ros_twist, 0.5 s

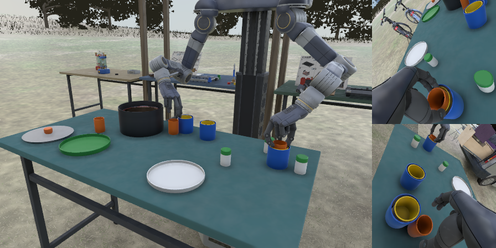R 427 -188 102, 0 0 -100, 47 88 0, 76, tips 15 2 125, 23 92 126, 6 92 125, -10 40 66, -21 39 60. L 502 296 88, 0 0 -100, -53 85 0, 41, tips 15 -16 124, 24 -72 125, 6 -72 125, -10 -43 56, -22 -42 51. Base. Camera 1354 437 426, -81 -49 -32, -52 86 0

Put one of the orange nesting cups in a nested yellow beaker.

right_twist: {linear: {x: 0.000, y: -0.004, z: -0.063}, angular: {x: 0.00, y: 0.00, z: 0.00}}
right_gripper: {position: 0.038}
right_thumb: {thumb_x: 0.000, thumb_y: 0.031, thumb_z: 0.000}
right_index: {index_x: 0.000, index_y: -0.037, index_z: 0.000}
right_middle: {middle_x: 0.000, middle_y: -0.033, middle_z: 0.000}
right_ring: {ring_x: 0.000, ring_y: 0.000, ring_z: 0.000}
right_little: {little_x: 0.000, little_y: 0.000, little_z: 0.000}
left_twist: {linear: {x: 0.000, y: 0.000, z: 0.001}, angular: {x: 0.00, y: 0.01, z: 0.00}}
left_gripper: {position: 0.052}
left_thumb: {thumb_x: -0.002, thumb_y: 0.041, thumb_z: 0.004}
left_index: {index_x: 0.002, index_y: -0.030, index_z: 0.003}
left_middle: {middle_x: 0.000, middle_y: -0.029, middle_z: 0.004}
left_ring: {ring_x: 0.000, ring_y: 0.001, ring_z: 0.002}
left_little: {little_x: 0.000, little_y: 0.000, little_z: 0.000}
cmd_vel: {linear: {x: 0.000, y: 0.000}, angular: {z: 0.000}}
